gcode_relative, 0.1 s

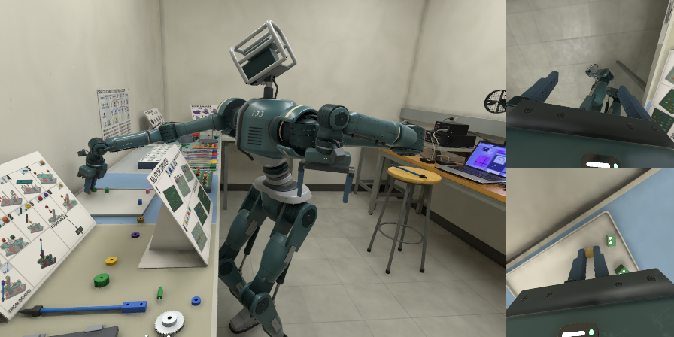R 642 -442 33, 23 -26 -94, -74 -67 0, 14. L 162 426 224, 0 -1 -100, 66 -75 1, 110. Base. Camera 727 875 500, -56 -77 -29, -81 58 5

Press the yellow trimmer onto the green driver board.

T1 G91 G1 X-0.7 Y0.0 Z6.6 A0.0 B0.0 C-0.2 S7.5
